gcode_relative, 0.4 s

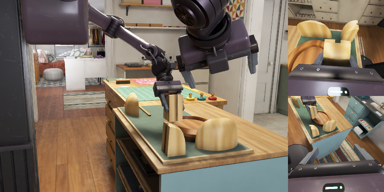R 357 -454 315, 56 57 -60, 82 -49 29, 110. L 457 2 126, 0 -75 -67, -100 0 0, 55. Base. Camera 51 -925 382, 29 94 -20, 96 -29 1

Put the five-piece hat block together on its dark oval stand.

T2 G91 G1 X70.0 Y52.7 Z3.1 A-0.2 B0.1 C-0.5 S45.5
